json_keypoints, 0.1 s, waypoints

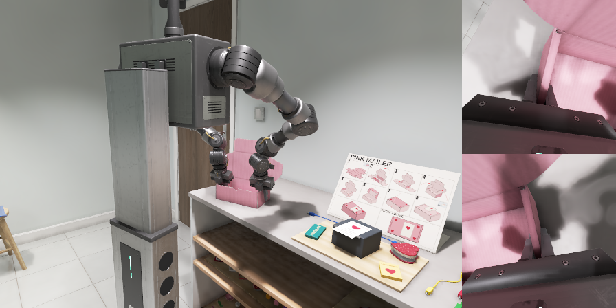R 506 -124 32, 38 3 -92, 9 -100 0, 9. L 487 101 23, 35 4 -94, 10 -100 0, 10. Base. Camera -691 -746 542, 80 55 -22, 57 -82 2
{"right": {"points": [460.2, -127.6, 142.3, 505.1, -109.1, 31.6, 507.6, -138.0, 31.6]}, "left": {"points": [444.9, 96.1, 135.2, 488.7, 85.7, 23.0, 485.7, 115.4, 23.1]}, "base": [0.0, 0.0, 0.000]}

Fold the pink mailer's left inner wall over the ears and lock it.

{"right": {"points": [471.7, -127.7, 142.9, 515.1, -110.2, 31.6, 517.6, -137.6, 31.6]}, "left": {"points": [453.7, 98.3, 134.4, 499.6, 87.5, 23.1, 496.9, 116.8, 23.0]}, "base": [0.0, 0.0, -0.001]}
